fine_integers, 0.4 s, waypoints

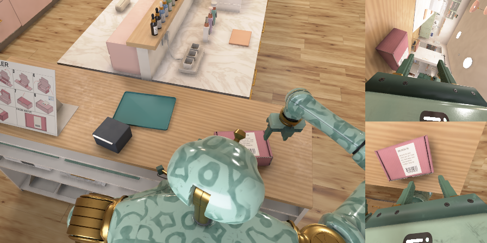R 529 -220 188, 12 11 -99, 19 -98 -8, 60. L 435 43 186, 93 -34 -11, 12 2 99, 60. Base. Camera -129 -4 1007, 63 12 -76, 16 -99 -2
52900,-22031,18788,-30256,-2847,-1957,6020,43540,4313,18556,14090,10482,8676,6015,0,0,0

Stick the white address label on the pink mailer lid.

done
